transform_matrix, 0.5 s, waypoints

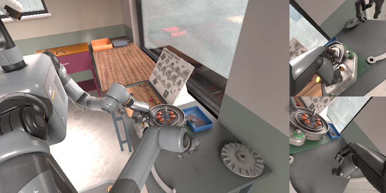R 532 -253 133, -2 -2 -100, 91 42 -2, 30, tips 17 24 124, 26 70 125, 6 70 125, -13 40 67. L 444 -10 131, -1 0 -100, -99 12 1, 6, tips 17 -30 108, 25 -62 109, 6 -44 74, -13 -40 66. Base. Camera 286 -575 702, 24 78 -58, 93 -35 -8
right matrix: -0.421 0.907 -0.018 0.532 0.907 0.420 -0.017 -0.253 -0.008 -0.023 -1.000 0.133; gripper: 0.030; thumb: 0.017 0.024 0.124; index: 0.026 0.070 0.125; middle: 0.006 0.070 0.125; ring: -0.013 0.040 0.067
left matrix: -0.122 -0.992 -0.012 0.444 -0.993 0.122 -0.005 -0.010 0.006 0.012 -1.000 0.131; gripper: 0.006; thumb: 0.017 -0.030 0.108; index: 0.025 -0.062 0.109; middle: 0.006 -0.044 0.074; ring: -0.013 -0.040 0.066
base: 0.000 0.000 0.000

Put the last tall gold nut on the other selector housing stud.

right matrix: -0.421 0.907 -0.018 0.532 0.907 0.420 -0.018 -0.253 -0.008 -0.023 -1.000 0.133; index: 0.025 0.070 0.125; middle: 0.006 0.069 0.124; ring: -0.013 0.040 0.068
left matrix: -0.122 -0.992 -0.012 0.457 -0.992 0.122 -0.004 0.027 0.005 0.012 -1.000 0.138; gripper: 0.012; thumb: 0.017 -0.026 0.108; index: 0.025 -0.066 0.109
